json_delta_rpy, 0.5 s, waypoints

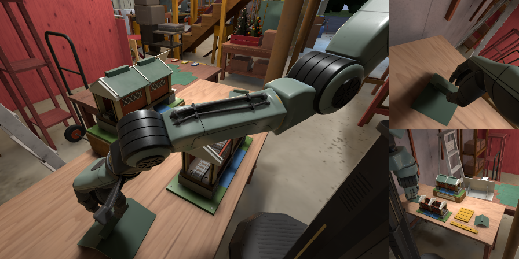R -162 683 105, 0 -1 -100, 28 96 0, 30, tips 20 32 149, 31 81 150, 8 81 150, -13 48 80. Base. Camera -385 478 508, 81 4 -59, 6 -100 2

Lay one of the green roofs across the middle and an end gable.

{"arm": {"position": {"x": -0.1, "y": -0.2, "z": -17.1}, "rotation": {"roll": 0.3, "pitch": 0.4, "yaw": 0.1}, "thumb": {"thumb_x": -0.1, "thumb_y": 0.1, "thumb_z": 0.0}, "index": {"index_x": 0.0, "index_y": -1.6, "index_z": 0.0}, "ring": {"ring_x": 0.0, "ring_y": -0.1, "ring_z": -0.6}}, "base": {"forward": 0.1, "left": 0.0, "turn_left": 0.0}}
